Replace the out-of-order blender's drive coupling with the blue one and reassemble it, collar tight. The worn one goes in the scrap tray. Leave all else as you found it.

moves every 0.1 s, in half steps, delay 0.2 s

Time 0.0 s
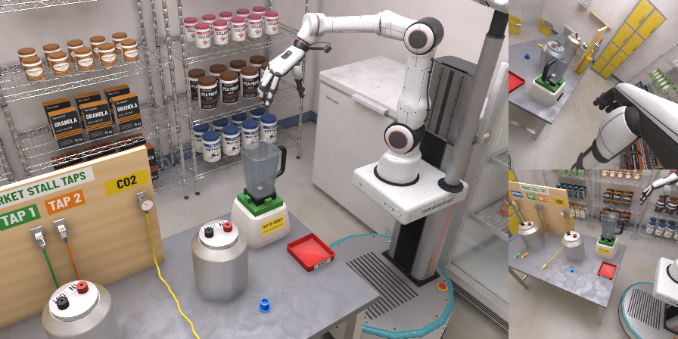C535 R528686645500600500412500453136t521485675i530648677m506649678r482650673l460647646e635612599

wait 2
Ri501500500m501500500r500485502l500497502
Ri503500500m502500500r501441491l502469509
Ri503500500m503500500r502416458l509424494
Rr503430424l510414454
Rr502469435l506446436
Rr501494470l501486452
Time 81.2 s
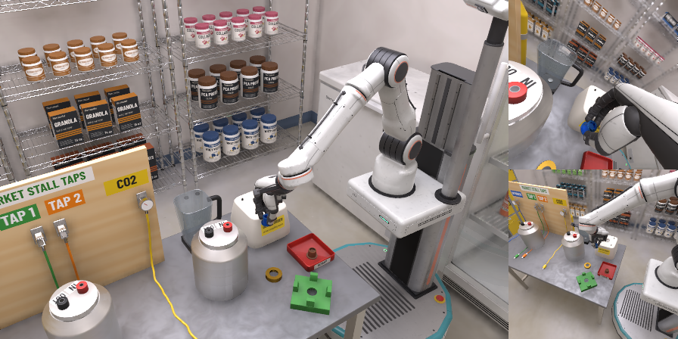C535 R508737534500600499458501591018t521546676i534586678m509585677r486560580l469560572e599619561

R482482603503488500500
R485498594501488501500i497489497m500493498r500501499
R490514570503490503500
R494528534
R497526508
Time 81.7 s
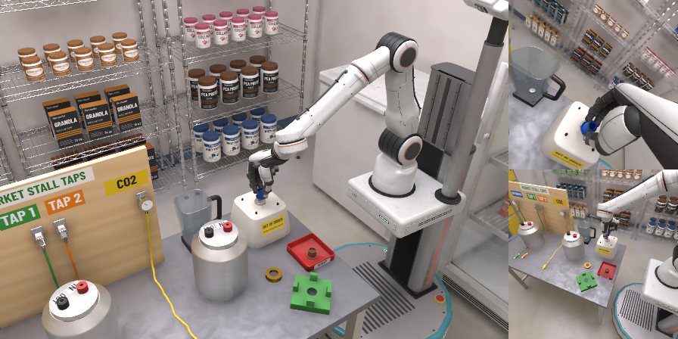C535 R504733560501600498447502585018t521546676i534586678m509586678r486561579l469560572e606615572

hold
R500500500
hold
hold
hold
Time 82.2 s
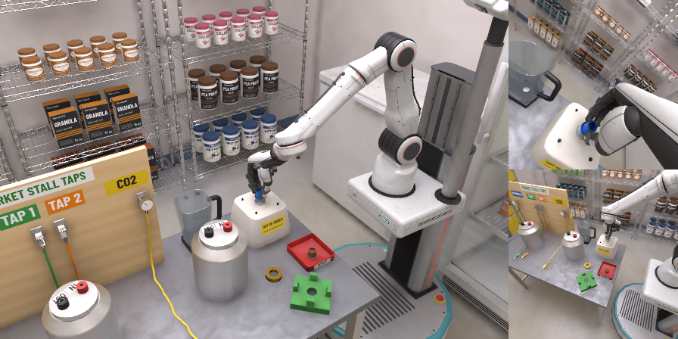C535 R503737563500600500446500584018t521546676i533586678m509586678r486561579l469560572e605615571

hold
R500500500
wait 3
R501500501
R501504501
R501508501500504500500
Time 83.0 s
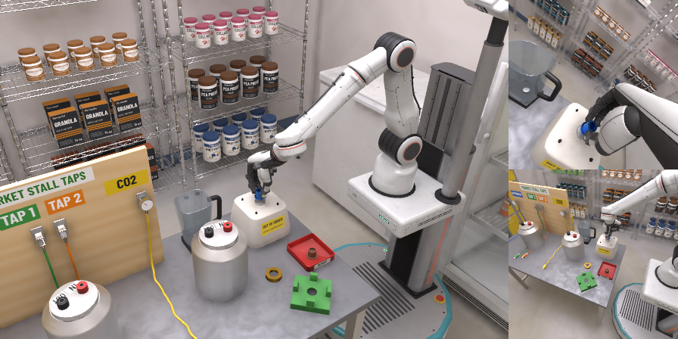C535 R503737562500600500446500584018t521546676i533586678m509586678r486561579l469560572e604615571

R501506501500510500500
R500504500500516500500
R501504501500522500500
R501504501500526500500
R500504500500528500500
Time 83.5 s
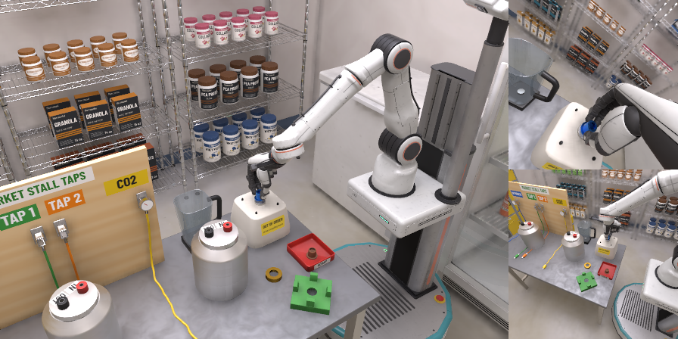C535 R503739563500600500456500590018t521546676i533586678m509586678r486561579l469560572e601617569

R500504500500528500500
R501504501499528499500
R501504501499528499500
R501504501501528499500
R500504500501528499500
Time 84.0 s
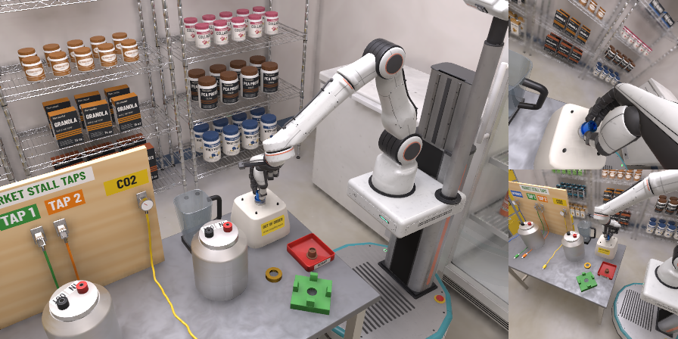C535 R503739562500600499482500598018t520546676i533586678m509586678r486561579l469560572e594619566

R500504500500528500500
R501504501500528500500
R501504501499528499500
R501504501499528499500t503518495i498488496m500494498
R500504503500528500500
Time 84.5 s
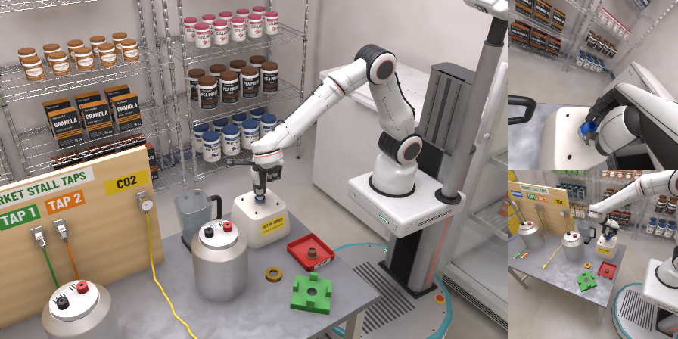C535 R503739562500600500509500600018t520546676i533586678m509586678r486561579l469560572e587623564

R500502500500528500500
R501504501499528499500
R500504503499528499500
R500502503500528500500
R501502501500528500500
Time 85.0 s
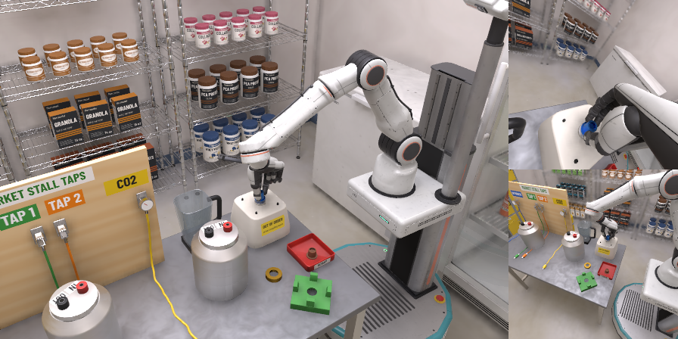C535 R503740562500600500535500594018t520546676i533585678m509586678r486561579l469560572e581627563

R501504501500528500500
R500502503500528500500
R500500503500528500500
R500500503499528501500
R500502503499528501500
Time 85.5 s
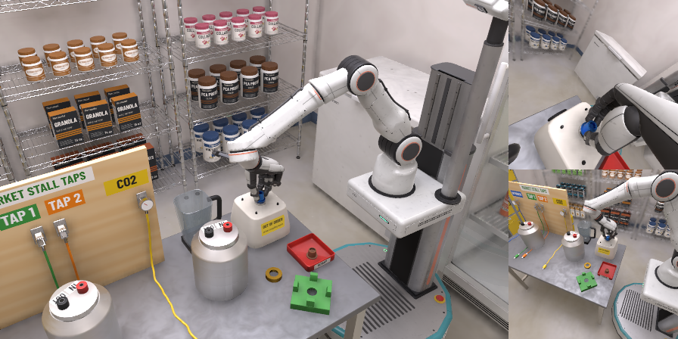C535 R503740562500600500559500581018t520546676i533585678m509586678r486561579l469560572e575631563

R500504503500528500500t505518495
R501504501500528500500
R501502501499528499500
R501502501497528500500t508518495m499491497
R501504501499524501500
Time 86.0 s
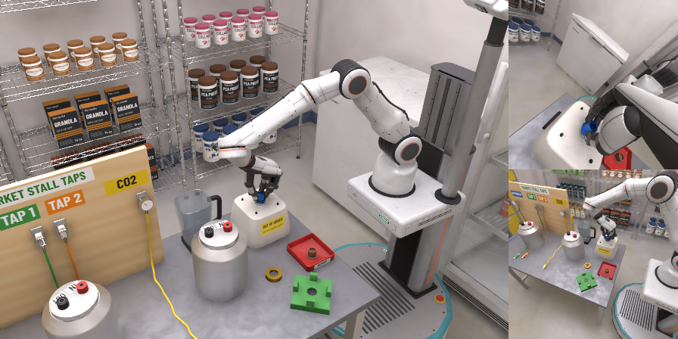C535 R503741563500600500578500563018t518546676i533584678m509587678r486561579l469560572e570634564

R503502500500516500500
R501498501500500500500
hold
hold
hold
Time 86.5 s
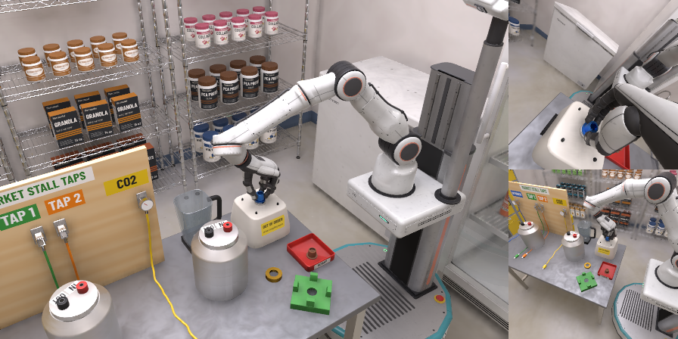C535 R502741563500600500583500555018t519546676i533583678m508588679r486561579l469560572e569635565

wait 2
R503500500500498500500
R504502499499494501500
R504504499499488501500t508518494i498492497m500490496
R504504499500482500500
R504504499500478500500
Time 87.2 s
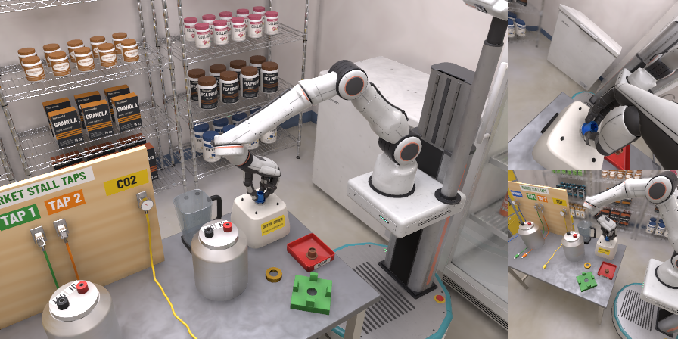C535 R503741563499600500580501560018t520546676i533583678m509587679r486561579l469560572e570634564

R503504500500478500500
R503502500500480500500
R503502500500486500500t503518495i498490497m500492497
R501502501500492500500
R501502501
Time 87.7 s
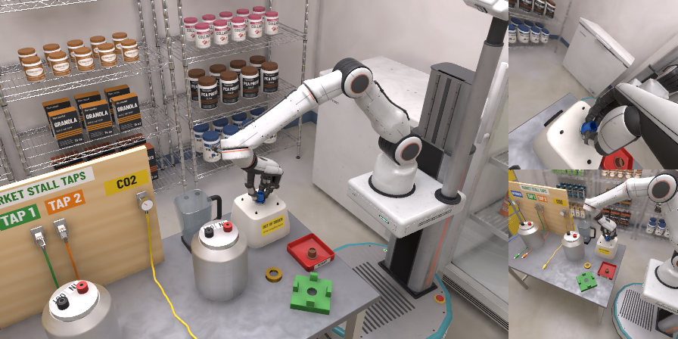C535 R503741563500600500567500574017t524546676i533585678m509586678r486561579l469560572e573632563

Rt500515496i498491497m500494498
Rt500511497i499492497m500495498
hold
Rt500512497
Ri498493498
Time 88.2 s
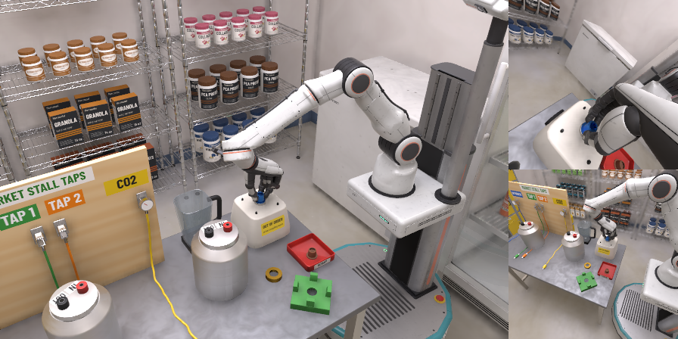C535 R503742563500600500567500575018t523546676i534584678m509586679r486561579l469560572e573632563

Rt500506498i499497499m500498499
Rt501500500i500501500m500501500
Rt500499500
Rt500499500i500502500m500501500
Rt500498500i500502500m500502500
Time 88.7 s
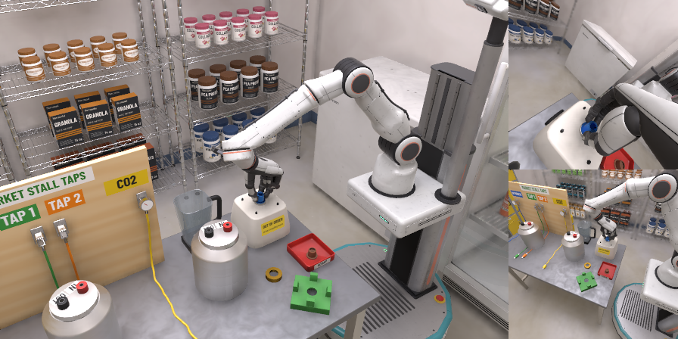C535 R503742563500600500567500575021t523544676i534586678m509588679r486561579l469560572e573632563

R501496501t500497500i500503500m500503500
R501484501t500492500i500509500m500509499r500499502l500499502
R501466499t499498500i500504500m500503499r500497509l501497508
R503448486500494500500t499496500i500505500m500504499r500498507l501498505
R508436468500486500500t499493500i500508500m500507500l501498508
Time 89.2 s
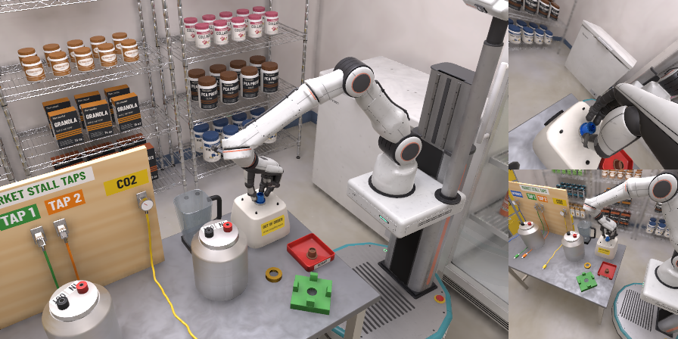C535 R503738562500600500567500575034t523538676i534593678m509595678r486559582l469558575e574631563

R514454440500478500500t499487500i500514500m500513500r500497505l501499506
R518488417500470500500t499485500i500515500m500515500r500497505
R518518408503466500500t500490500i500510500r500498504
R519530413501464501500r500501502l500500501
R519532418500464500500r500501502
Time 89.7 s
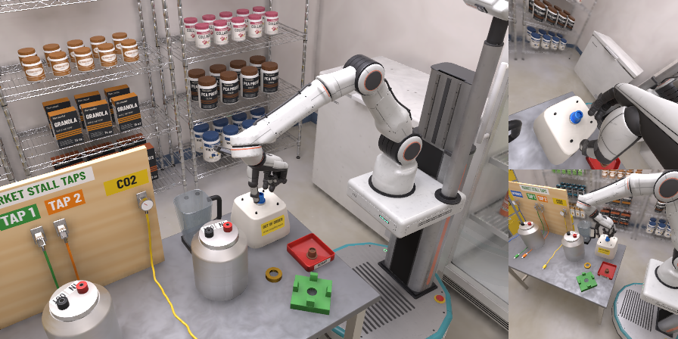C535 R506731545500600500548500588065t521523676i534609678m509610678r486556591l470556584e580629557

R517532425497466500500
R516534427497466500500
R514534431497466500500
R514538431497464500500
R513544432499464501500
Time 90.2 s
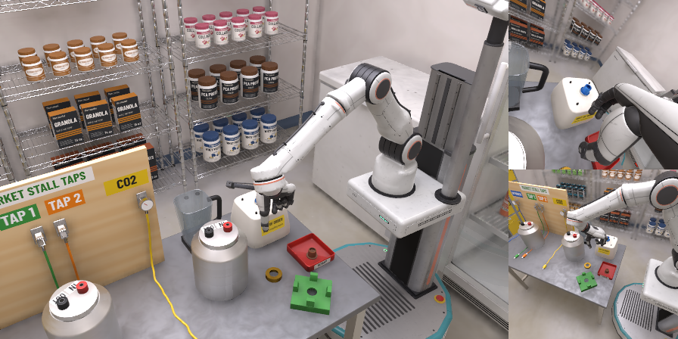C535 R510741524500600501516499599068t522522676i534611678m509611678r486557593l469556584e583631547

R513554435499466501500
R511566442497466500500
R511578454497466500500
R508588465499468501500
R505580479499476501500
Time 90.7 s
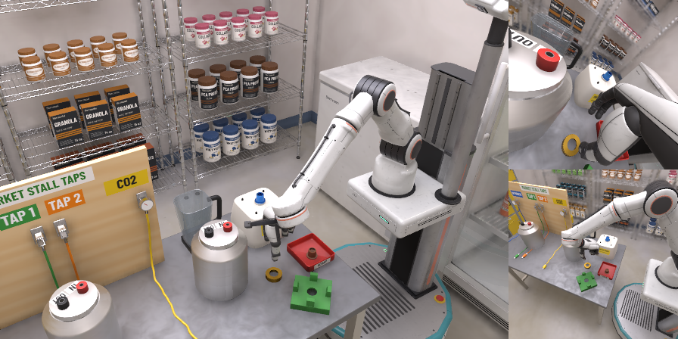C535 R513758507500600501483499598068t522522676i534611678m509611678r486557593l469556584e584637536

R503562492497484500500
R501536501
hold
hold
R500498503499500501500
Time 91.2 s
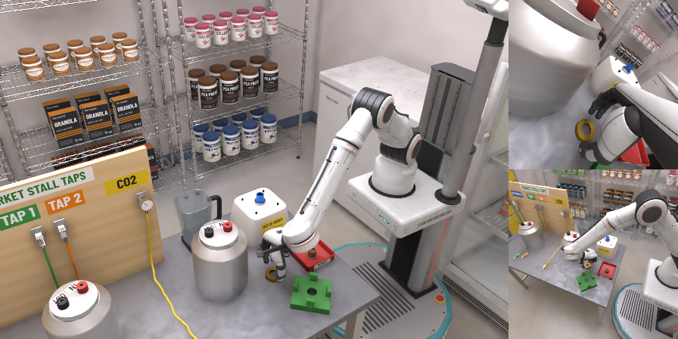C535 R514772503500600501470499595068t522522676i534611678m509611678r486557593l469556584e583642532

hold
R501498501
R500504500
R500514500t500501500
R500522500t500507500i500494500m500494500
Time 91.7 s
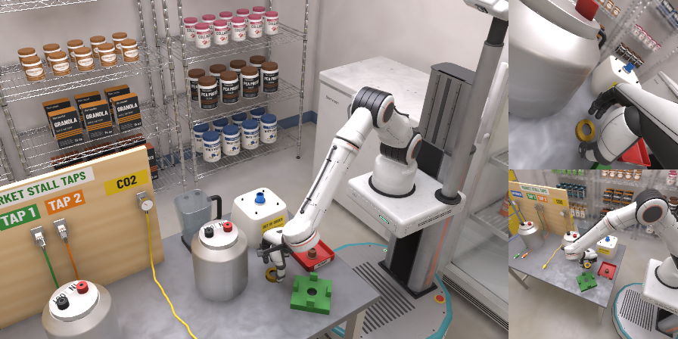C535 R514772503499600500470500595068t522522676i534611678m509611678r486557593l469556584e583642532

R501524501t500512500i500489500m500489500
R500516503t500512500i500488500m500488500
Rt500510500i500490500m500489500
Rt500499500i499501500m500501500
Rt501509498i499499499m500498498r500501497l501500498
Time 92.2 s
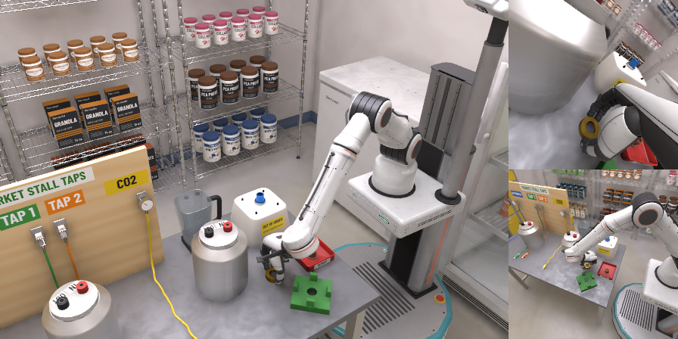C535 R513777503500600500470500595047t522532677i534599678m509601678r486557593l469556584e581644530

Rt501520495i498495498m500494497r500500496l501501496
Rt501522495i499491498m500491497r500500496
Rt501523495i499487498m500487497r500500496l501501496
Rr500500496l501501497
Rr499501496l500501497
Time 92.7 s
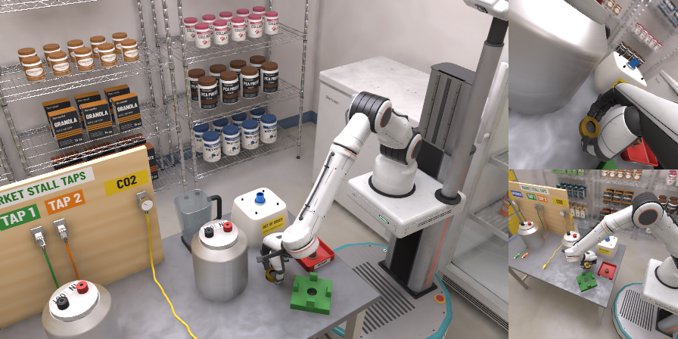C535 R513777503500600500470500595045t522534676i534600678m509601677r486557588l470557580e581644530

Rt502523494r499501496l500500497
Rm499488496r500501496l500501497
hold
Rr500501497l500501497
hold
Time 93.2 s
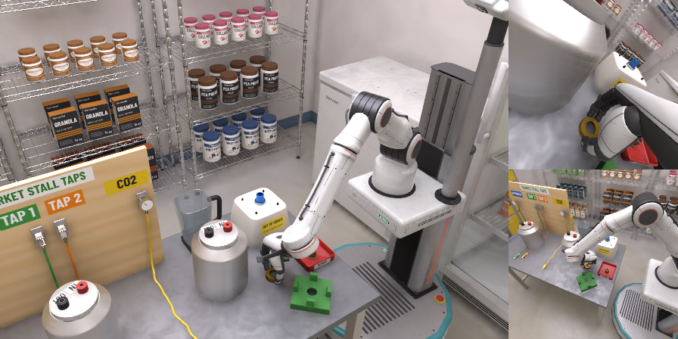C535 R513777503500600500470500595044t522534676i534599678m509600678r486558582l470559575e581644530

R500492503r499502498l500501498
R500472503500498500500
R500448503500496500500
R501420507500490500500r500502499
R500402517500484500500
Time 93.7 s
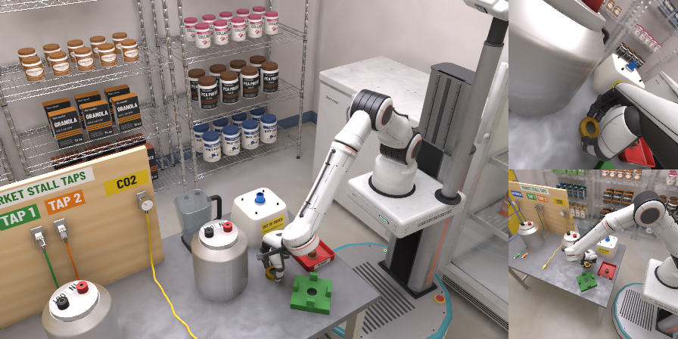C535 R513772503499600500468500595044t522534676i534599678m509600678r486560580l469560573e583641532

R495396532500478500500
R492406549500474500500
R490416568500472500500
R487430582501470499500
R485446592501470499500
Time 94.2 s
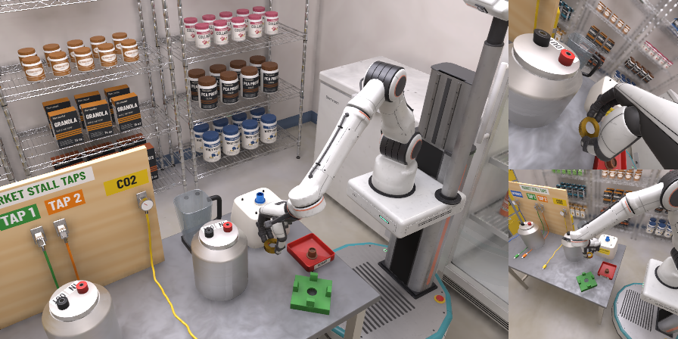C535 R512746514500600499448500586044t522534676i534599678m509600678r486561579l469560572e595624549

R483456601501470501500
R483462604501470501500
R483464604501470501500
R483468601501472501500
R483474601501476501500
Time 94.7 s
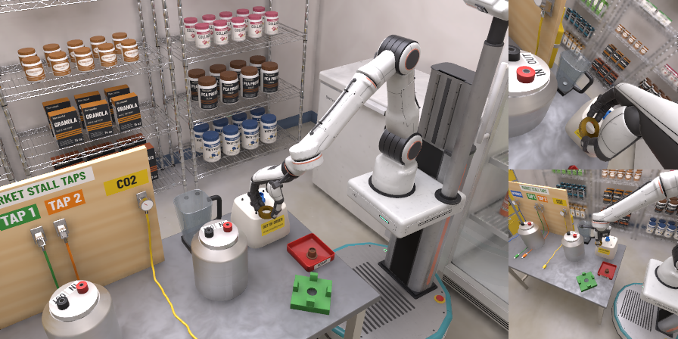C535 R507734541500600499425501566044t522534676i534599678m509600678r486561579l469560572e609615570

R484496596501480501500
R487518579501484501500
R493532545
R498532516503498503500
R500520500
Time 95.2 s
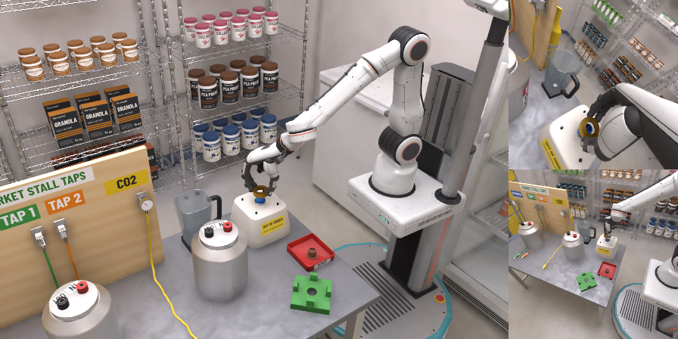C535 R504735562501600499415501552044t522534676i534599678m509600678r486561579l469560572e616613577

R500506497
hold
hold
hold
R501498501
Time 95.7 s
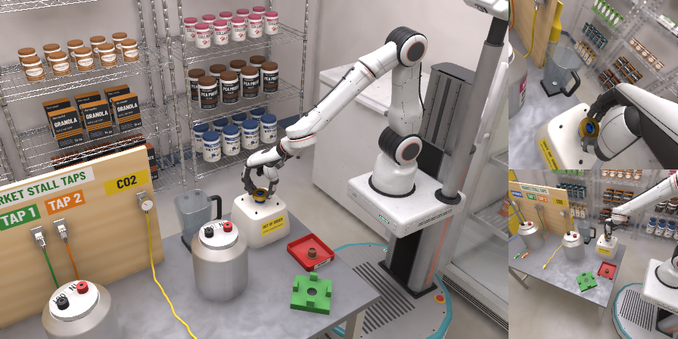C535 R503738562500600500415500552044t522534676i534599678m509600678r486561579l469560572e614613577

hold
R500500500
R500500500
Rt501523494
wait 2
R501500501500506500500
R500502500499514499500
R499504499499518499500
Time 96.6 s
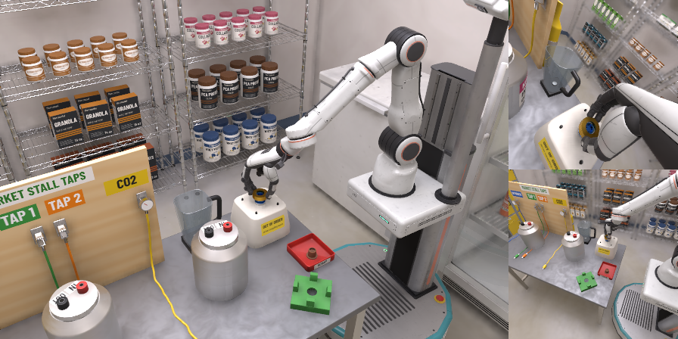C535 R503738562500600500415500553044t521534676i534599678m509600678r486561579l469560572e613613576

R500504500500518500500
R503504500501518501500
R503504500500520500500
R501504501500520500500
R500504503500518500500
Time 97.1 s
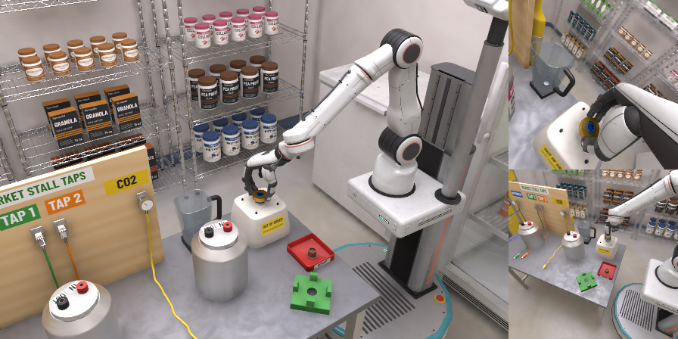C535 R503740562500600500427500568044t521534676i534599678m509600678r486561579l469560572e609614574

R499504501500518500500
R499504501500518500500
R500506500500518500500
R500504500500518500500
R500504500501520499500
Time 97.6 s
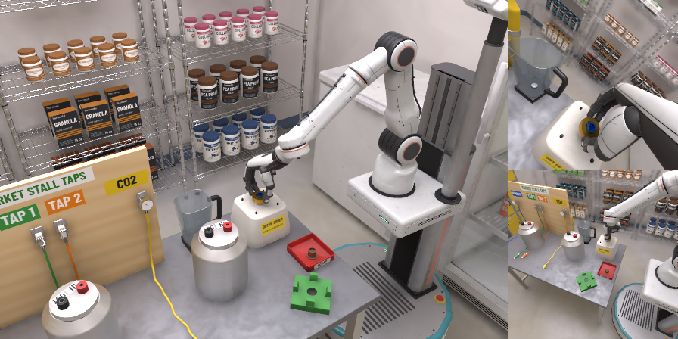C535 R503741562499600500440500580044t521534676i534599678m509600678r486561579l469560572e604615571

R500504500500520500500
R503504500500520500500
R501504501500518500500
R501504501499518499500
R501504501499518499500
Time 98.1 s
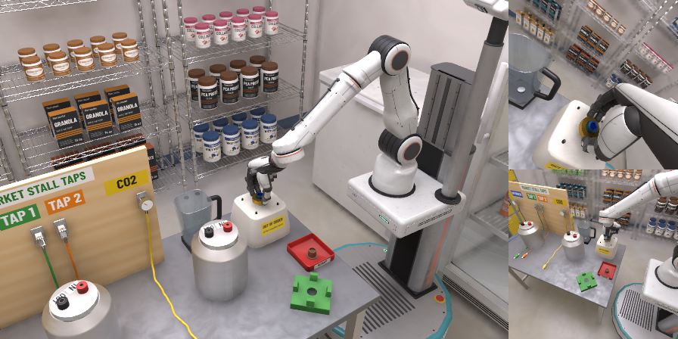C535 R503743562499600500456500590044t521534676i534599678m509600678r486561579l469560572e599617568

R501500501500514500500
R500500500
hold
hold
R501500504t501516497i499492498m500492498
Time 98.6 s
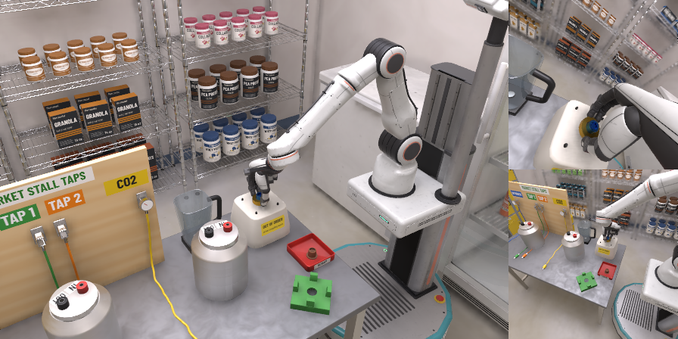C535 R503743562500600500465500594044t521534676i534599678m508600678r486561579l469560572e596619567

R500500508t500505499i500498499m500497499
R500500511t500499500i500501500m500501500
R500500511i500502500m500502500
R498502513t500501499i500503500m500504500
R498502513t500501499i500504500m500504500
R498502513t500499499i500507500m500506500r500499502l500499502
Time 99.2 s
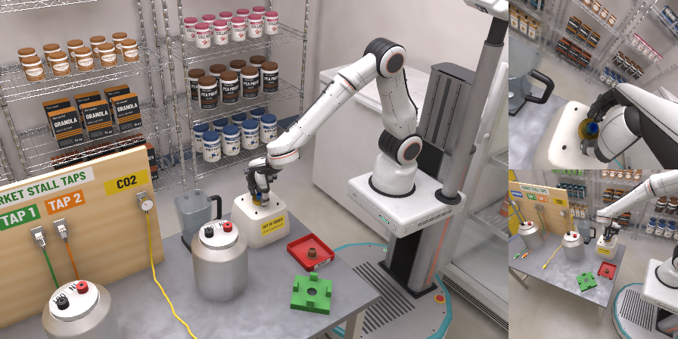C535 R502744564500600499465500594053t521527677i534600678m509602678r486561579l469560572e596618568

R495502513t500494500i500512500m500511500r500498506l501497504
R488504511t501489500i500515500m500515500r500498505l501497508
R477504511t501489500i500512500r500498508l500499504
R463502516t501492500r500500506l500499502
R454500524t501496500r499500505l500500502
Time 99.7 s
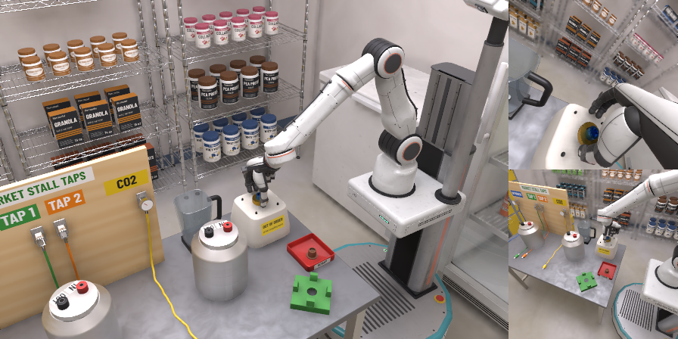C535 R499744566500600499465501594083t521513676i534617678m509618678r486558586l469557579e594619568

R460498536r500500503
R475498543t500503500r500500503l501500502
R493498548t499505500r500499502l501500502
R507500551t497507500r500499502l501500502
R524500546t495506500l500500502
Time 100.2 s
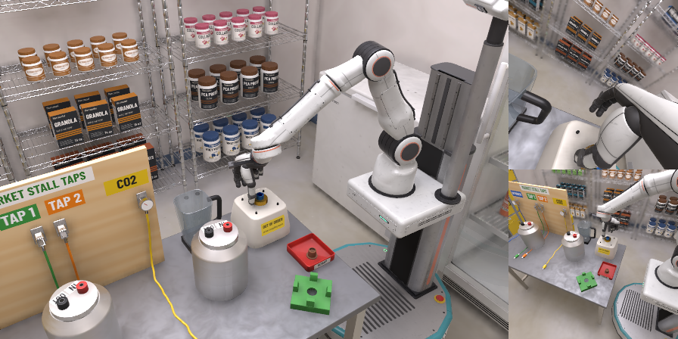C535 R490744575500600499465501594090t526508676i534619678m509620678r486558592l469556582e589621570

R540500536t491505500l500499502
R552502520t490500500
R554500504t492497500l501499501
R550500486t495494500
R543500470t497492500
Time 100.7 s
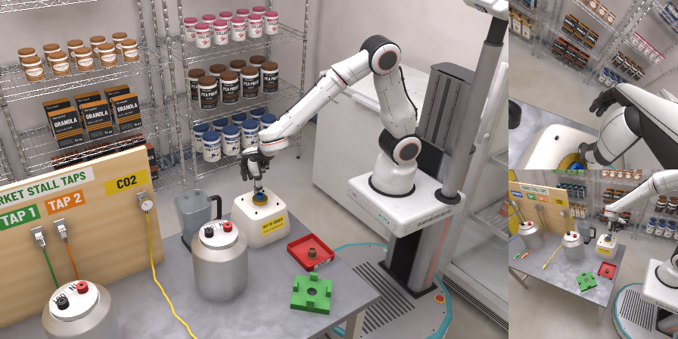C535 R499744583499600499465501594078t519520676i534619678m509620678r486557594l469555584e597618574

R531500457t500491500
R517500451t502492500
R497500450t504494500
R481500454t506496500
R465500467t507499501
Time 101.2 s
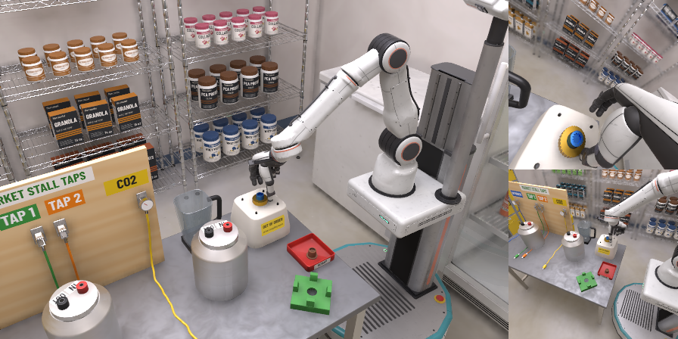C535 R505744573499600500465500594088t515510676i534619678m509620678r486557594l470555584e599617571

R458498479t506502501
R453498497t505505501
R456498514t503506500
R464500529t502507500
R475500540t500507500
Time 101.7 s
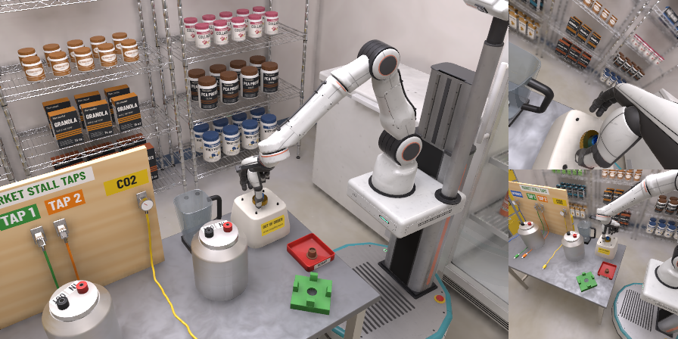C535 R494744569500600500465500594090t524508677i534619678m509620678r486557594l470555584e590621568

R492498546t498506500
R507498548t497505500
R526498544t495503500
R539500538t494501500
R548500521t493498499
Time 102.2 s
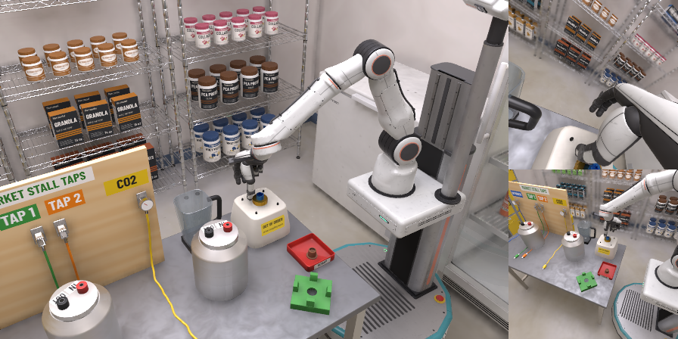C535 R492744580500600499465501594080t526518677i534619678m509620678r486557594l470555584e591620572

R554500504t494496499
R553500486t495494500
R545500471t497491500
R529500458t500490500
R515500452t503491500
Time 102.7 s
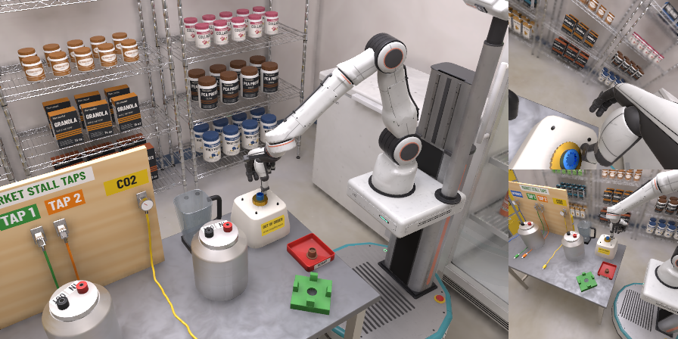C535 R504745580499600500465500594080t517518676i534619678m509620678r486557594l470555584e599617573

R497498450t505493500
R481498454t506496501
R467500465t507499501
R461500476t506502501
R475498491t505505500
